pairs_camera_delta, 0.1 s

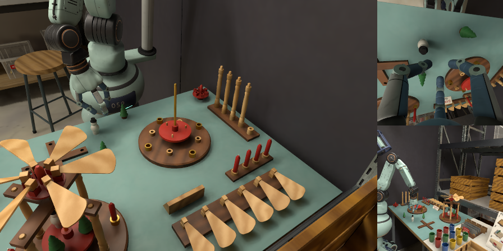R -295 -58 896, 22 75 63, 97 -25 -4, 38, tips 0 -27 147, 24 14 146, -24 14 147. Base. Camera 1432, 4 -78 -62

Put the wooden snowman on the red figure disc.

position x=-27 y=+2 z=+5 rotation rx=+0.5 ry=-2.9 rz=-0.3 grip=-1 thumb thumb_x=+0 thumb_y=+0 thumb_z=+0 index index_x=+0 index_y=+0 index_z=+0 middle middle_x=+0 middle_y=+0 middle_z=+0 | base forward=+0 left=+0 turn_left=+0.0
